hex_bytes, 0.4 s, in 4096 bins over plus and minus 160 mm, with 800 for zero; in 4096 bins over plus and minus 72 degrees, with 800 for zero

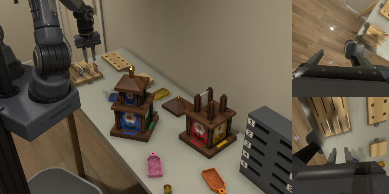R -288 739 1440, 1 100 0, 93 0 37, 26. L -637 551 1710, 0 100 0, 82 0 -57, 110. Base. Camera 885, -2 56 83, 100 4 0

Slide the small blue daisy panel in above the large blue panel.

B33674991801809712C40800800800800800800000800800800
